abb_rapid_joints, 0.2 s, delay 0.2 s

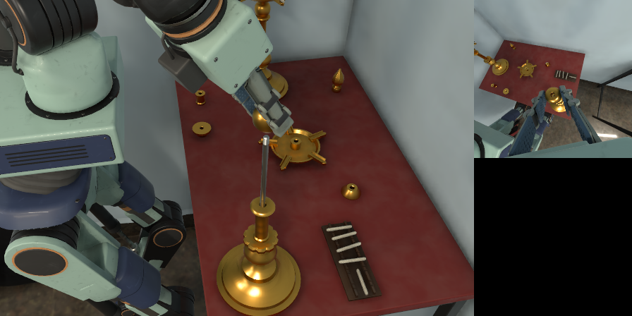R joints 56 -2 -8 124 33 65 -111, 297 -234 1113, 44 25 -87, 50 -86 0, 34. Torso joints 375. Base. Camera 193 -650 1466, 12 69 -71, 99 -17 0
MoveAbsJ [55.8,-2.1,-8.4,123.9,33.2,64.7,-110.7], vmax, fine, tool0;
g_MoveTo 33.8;
Set_torso [375.0];
Set_base [0.0,0.0,0.0];

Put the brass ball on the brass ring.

MoveAbsJ [55.6,-0.7,-8.6,125.8,34.3,62.1,-112.9], vmax, fine, tool0;
g_MoveTo 21.6;
Set_base [-0.1,-0.1,0.0];
